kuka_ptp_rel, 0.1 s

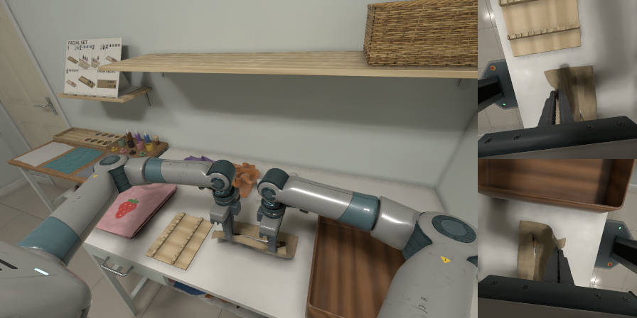R joints 89 29 -89 111 89 -91 -7, 544 -91 896, 0 0 -100, -100 1 0, 2. L joints 87 25 -88 108 88 -92 -8, 551 62 892, 0 0 -100, 100 -1 0, 8. Torso joints 643. Base. Camera 101 -190 1533, 77 33 -54, 36 -93 -7

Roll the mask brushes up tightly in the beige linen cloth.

R: PTP_REL {A1 0.43, A2 -0.58, A3 0.10, A4 -2.85, A5 0.39, A6 -0.23, A7 -2.26}
R: GRIP(0.6)
L: PTP_REL {A1 0.28, A2 -0.66, A3 0.38, A4 -2.69, A5 0.22, A6 -0.41, A7 -2.02}
L: GRIP(7.9)
